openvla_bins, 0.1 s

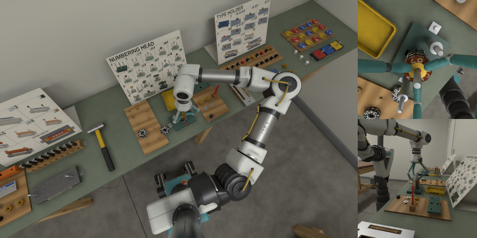R 21 -18 873, 0 36 93, 48 82 -31, 24, tips 0 -17 165, 17 10 167, -17 9 167. Camera 868, 0 -36 -93

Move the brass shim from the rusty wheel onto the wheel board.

128 127 125 128 128 128 14 128 128 128 128 128 128 128 128 128
